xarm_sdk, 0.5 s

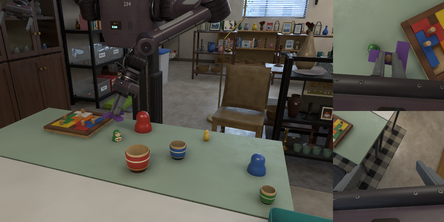R 302 -511 391, 64 22 -73, 54 -81 23, 110. L 465 148 99, 44 -24 -87, -48 -88 0, 13. Base. Camera 1236 663 446, -87 -34 -36, -37 93 0
right.set_servo_cartesian([302.4, -510.8, 390.7, 162.9, -40.0, 44.6])
right.set_gripper_position(850)
left.set_servo_cartesian([465.0, 147.5, 99.4, -179.8, -30.0, -28.8])
left.set_gripper_position(98)
base.move(0.0, 0.0, 0.0)

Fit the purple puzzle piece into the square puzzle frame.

right.set_servo_cartesian([302.3, -510.6, 390.8, 162.8, -40.0, 44.7])
left.set_servo_cartesian([439.2, 85.7, 99.0, -180.5, -29.8, -50.3])
left.set_gripper_position(0)
base.move(-0.1, -0.1, 0.0)
